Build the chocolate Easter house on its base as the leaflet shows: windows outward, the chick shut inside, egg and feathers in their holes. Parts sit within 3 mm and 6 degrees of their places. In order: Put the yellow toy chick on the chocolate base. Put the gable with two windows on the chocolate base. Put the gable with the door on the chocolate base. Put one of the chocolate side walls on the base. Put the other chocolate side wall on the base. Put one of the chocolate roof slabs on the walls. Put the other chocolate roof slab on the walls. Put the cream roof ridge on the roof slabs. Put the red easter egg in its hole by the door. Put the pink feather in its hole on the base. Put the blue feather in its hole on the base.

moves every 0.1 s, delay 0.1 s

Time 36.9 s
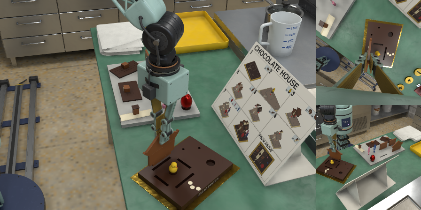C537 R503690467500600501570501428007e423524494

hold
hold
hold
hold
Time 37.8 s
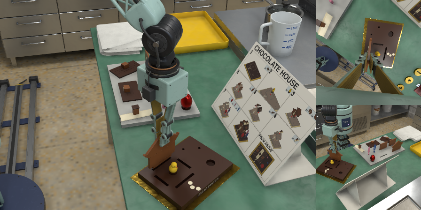C537 R503692467500600499569499428007e423524495

R500505499
R500505500
R500504500
R500505500
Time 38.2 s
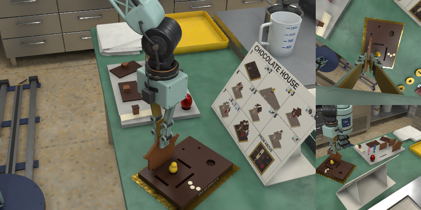C537 R503694467500600499569499428007e424525495

R500505500
R500504500
R500503500
hold
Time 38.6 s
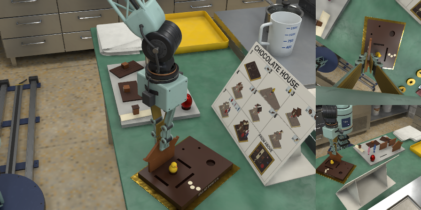C537 R503696467500600499569499428007e425526495

hold
R500501500500500500516
hold
hold
hold
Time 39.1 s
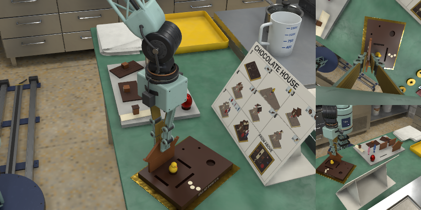C537 R503697467500600499569499428022e426526494

hold
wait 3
R500489500
R500478500
R500471501
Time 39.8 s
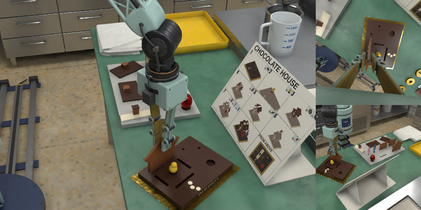C537 R503693467500600499569499428023e425525495

R500472503500501501500
R501473517500507501500
R502475533500513500503
R503482545500518500500
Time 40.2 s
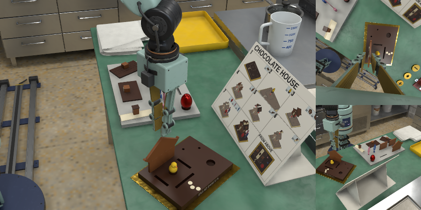C537 R503680475501600499562498421023e418517501

R502489550501520501500
R503495553501521501500
R503497554501522501500
R502499553501522500500
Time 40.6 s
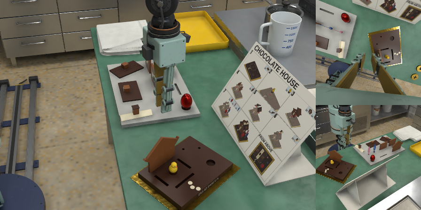C537 R505677494500600498537498407026e417514511

R503500553502521500503
R503501553502521500500
R503501553502522500500
R502502554502522500500
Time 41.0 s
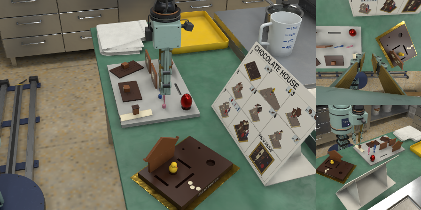C537 R506676518500600498504498400029e418513524

R502502554502521500503
R503502553502521500500
R503501553502522500500
R503501553502522500500
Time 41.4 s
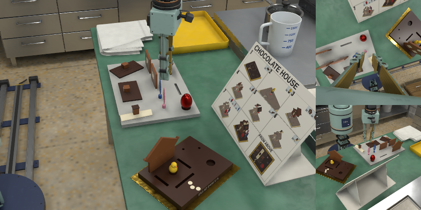C537 R508677544500600498467498406032e419514540

R503501553502521500503
R503502553501521499500
R503501553501521499500
R503501553502521500500
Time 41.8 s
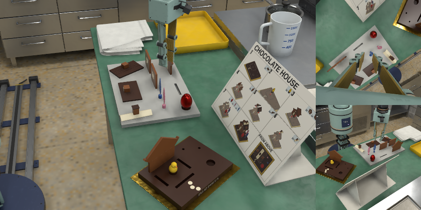C537 R509678564500600498441498419035e420516550

R503502552502522500500
R503503553502522499500
R502503554502521499504
R503503553502521499500
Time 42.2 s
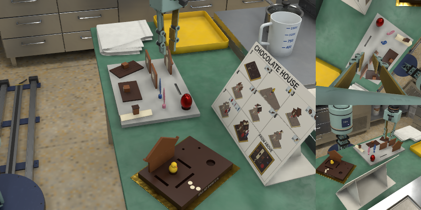C537 R510678588500600499418499443035e421520562

R503505552501521500505
R502506548501519500500
R502507541502517499500
R502510525502511499500
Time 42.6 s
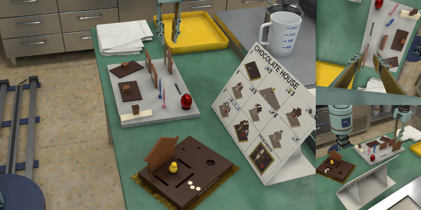C537 R511680610499600498404499471040e423525575

R501511511502504499500
R501509503
R500504500502500500500
hold
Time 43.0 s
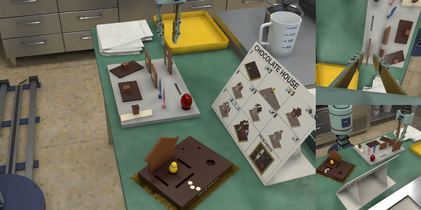C537 R512684615500600500402500478040e425529579

hold
hold
hold
hold
R500509501500500499496
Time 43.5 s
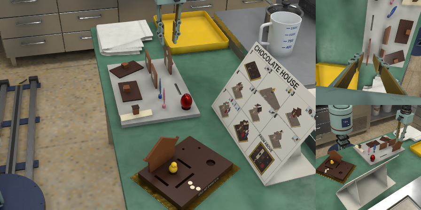C537 R512684615500600500402500478040e425529579

R500519501500500499488
R500526500
R500525500500500500494
R500521500
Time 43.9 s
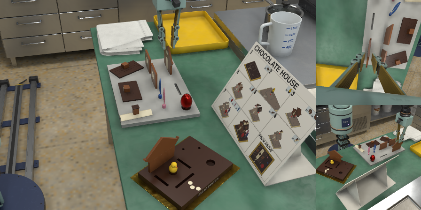C537 R512691615500600500402500478028e427532580

R500517500
R500508500
hold
hold
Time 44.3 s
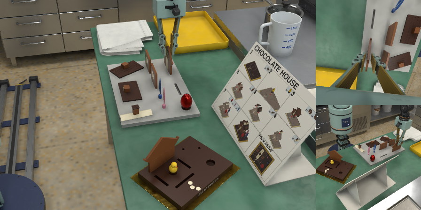C537 R512699615500600500402500478023e430536581

R500500500500500500494
hold
hold
hold
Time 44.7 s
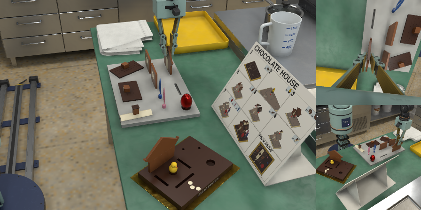C537 R512699615500600500402500478017e430536582

R500500500500500500490
hold
hold
hold
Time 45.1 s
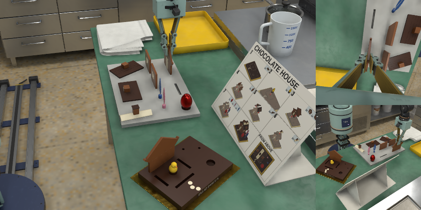C537 R512699615500600500402500478008e430536582

R500500500500500500497
hold
hold
R500491500
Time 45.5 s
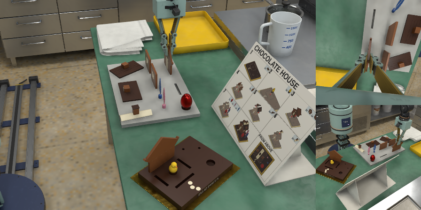C537 R512699615500600500402500478007e430536582

R500480499
R500468496500499500500
R501462492500497500500
R501459481500493500500
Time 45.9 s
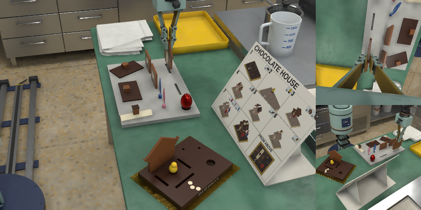C537 R512689614501600500403501477007e427531580

R502460471500490500500
R503466461500486501500
R503473455499483501500
R503480451499482501500
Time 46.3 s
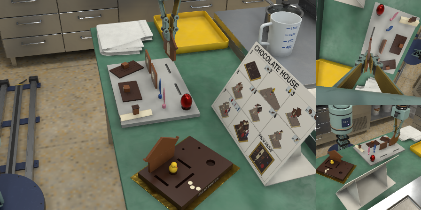C537 R513671597501600501410501457007e420519567

R503485449499482501500
R504489447499481501500
R503492447499481501500
R503494447499481501500
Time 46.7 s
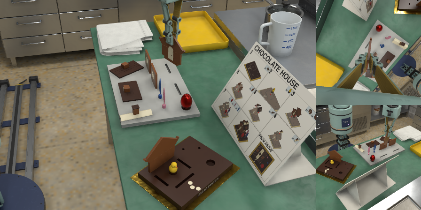C537 R514666577500600501424501435007e418516558

R503496447499481500500
R503496447498481500500
R503496447498481500500
R504496447498481500500
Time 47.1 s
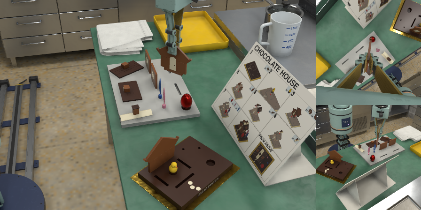C537 R515664554500600501446501416007e418513545

R504496446499481500500
R503496447499481500500
R503496447498481500500
R503496447498481500500
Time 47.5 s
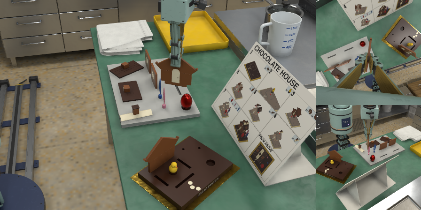C537 R516663530500600502473502404007e418513533

R504496447498481500500
R504497446499481500500
R503496447499481500500
R503496447498480499500
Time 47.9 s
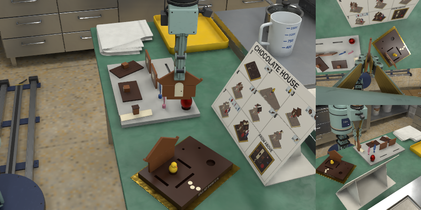C537 R517661507500600502503502400007e418514521

R503497448498480499500
R503498447499481500500
R504500446499481500500
R504505447498481499500
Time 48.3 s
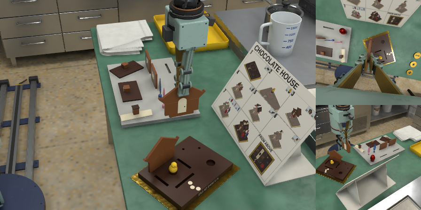C537 R518660484500600502533502406007e419516509

R503510449498482499500
R503518451498483499500
R503525454499483500500
R503534462499486500500
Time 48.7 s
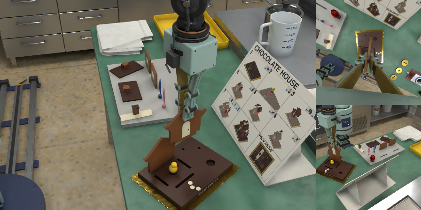C537 R519666461500600501558501418007e422522496

R502542470498489499500
R501544481498493499500
R500541490498497499500
R500531497
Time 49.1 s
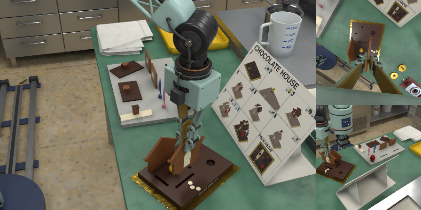C537 R520683449499600501569502428007e429533486

R500519501
R501509501499500499500
R501504501
R500501501
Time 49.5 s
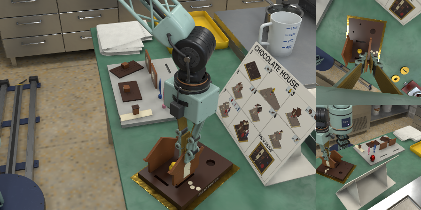C537 R520691449499600500570501428007e432537485

hold
hold
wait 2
R500500500
R499502499
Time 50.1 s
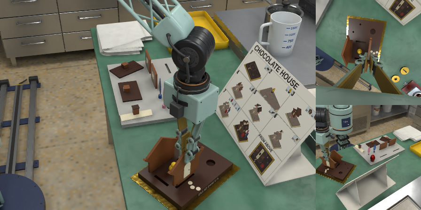C537 R520691449500600500570500428007e432537485

R499503499500500499500
R499504500
R500504500
R501505500
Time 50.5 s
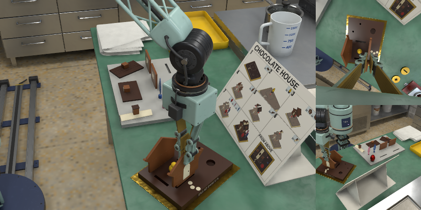C537 R520693449501600500570500428007e432537485

R500505500
R500504500
R500505500
R500504500
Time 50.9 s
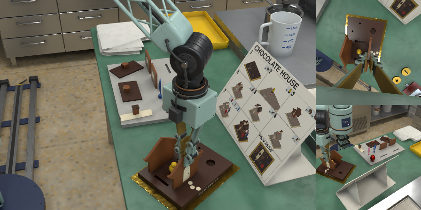C537 R520695449500600500570500428007e433539484

R500503500
hold
hold
hold
R500500500500500500516
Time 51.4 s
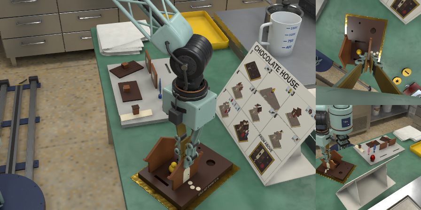C537 R520696449500600500570500428007e433539484

hold
hold
hold
hold
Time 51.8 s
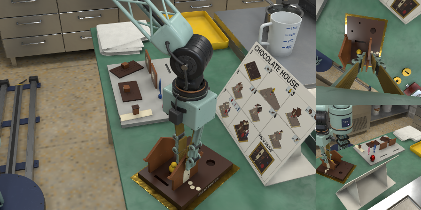C537 R520696449500600500570500428023e433539484

hold
R500490500
R500479500
R500470501
R500470504
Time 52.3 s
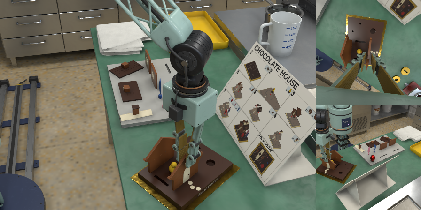C537 R520692449501600500570500428023e432537485

R497474519500496501500
R494478535500492501503
R492486547500490501500
R490493550500489501504
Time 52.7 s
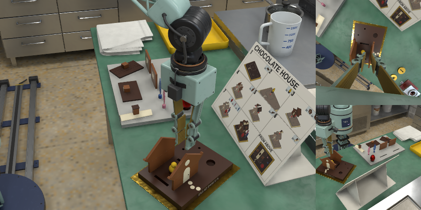C537 R519680457501600500574499433023e427529491

R490499553500489501500
R490501554501489501500
R490503553501488501500
R490504552501488501503
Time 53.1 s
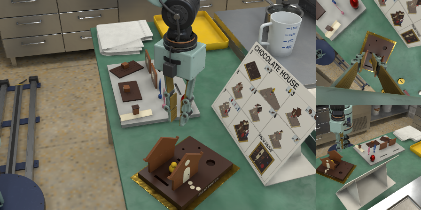C537 R515679480501600499584498446027e424522504

R490505553501489501500
R491505553502489501500
R490505553502489501500
R490505552501489501503
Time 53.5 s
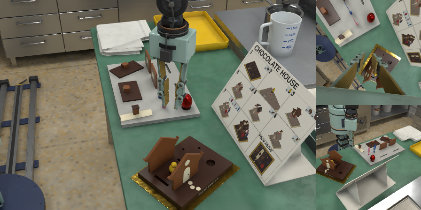C537 R511681503501600499592499462030e423518517

R491505553501489501500
R490505553502489501500
R490505553502489501500
R490506553502489500503
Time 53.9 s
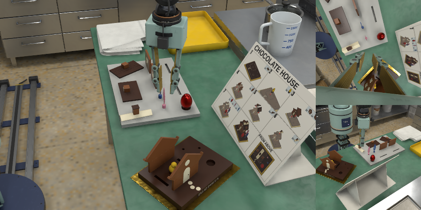C537 R507683527500600498598499478033e422516530

R491506553502489500500
R490505553502488501500
R491506553502488501500
R491506553501489500503
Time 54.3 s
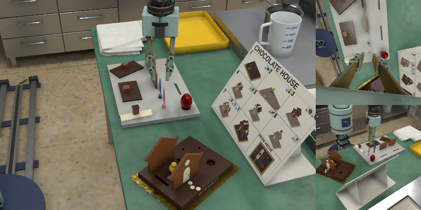C537 R503686550500600499600500495036e421516543

R491507552501489500500
R491508552502489501500
R492510548502490501500
R492511541502492500500
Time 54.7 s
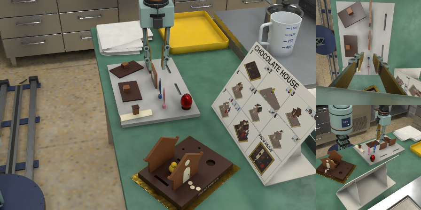C537 R499689573500600498599500513039e420517557

R495512526502495500500
R498512511502497500500
R500508503
R500504501
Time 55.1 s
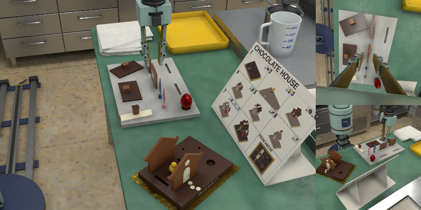C537 R497694586500600499598500522039e422521565

hold
hold
R500500500
hold
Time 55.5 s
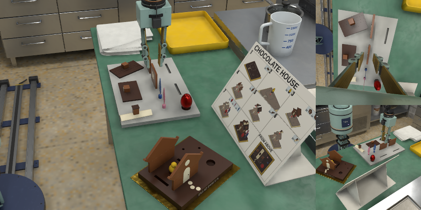C537 R497695586500600500598500522039e422521565

hold
R500507500500500500497
R500514500500500500489
R500520500
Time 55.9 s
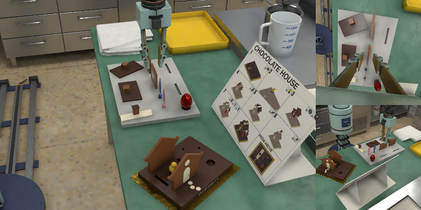C537 R497697586500600500598500522039e423522565

R500519500500500500485
R500516500
R500512500
R500505500
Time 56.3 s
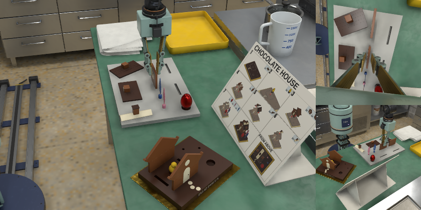C537 R497705586499600500598501522023e427526566

R500502500
hold
R499500500500500500494
hold
